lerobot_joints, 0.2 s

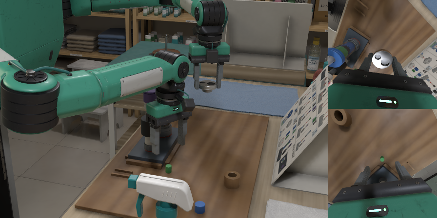R joints 81 34 -88 100 -97 88 102, 582 -126 94, -1 0 -100, -58 -81 0, 74. L joints 95 31 -94 92 94 -88 -5, 627 126 177, 0 -1 -100, 91 42 0, 55. Torso joints 691. Base. Camera 859 -1105 619, -26 88 -39, 96 29 1
{"right_j1.pos": 81.4, "right_j2.pos": 33.8, "right_j3.pos": -88.3, "right_j4.pos": 99.9, "right_j5.pos": -97.5, "right_j6.pos": 88.1, "right_j7.pos": 101.7, "right_grip.pos": 67, "left_j1.pos": 94.6, "left_j2.pos": 31.1, "left_j3.pos": -94.0, "left_j4.pos": 91.9, "left_j5.pos": 93.7, "left_j6.pos": -87.8, "left_j7.pos": -4.6, "left_grip.pos": 50, "t1.pos": 691.1, "forward.pos": 0.0, "left.pos": 0.0, "turn_left.pos": 0.0}

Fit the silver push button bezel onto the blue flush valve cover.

{"right_j1.pos": 79.1, "right_j2.pos": 33.7, "right_j3.pos": -89.6, "right_j4.pos": 99.1, "right_j5.pos": -100.2, "right_j6.pos": 85.8, "right_j7.pos": 102.1, "right_grip.pos": 67, "left_j1.pos": 96.1, "left_j2.pos": 30.8, "left_j3.pos": -93.1, "left_j4.pos": 95.5, "left_j5.pos": 94.9, "left_j6.pos": -89.2, "left_j7.pos": 16.9, "left_grip.pos": 41, "t1.pos": 691.2, "forward.pos": 0.1, "left.pos": 0.0, "turn_left.pos": 0.0}
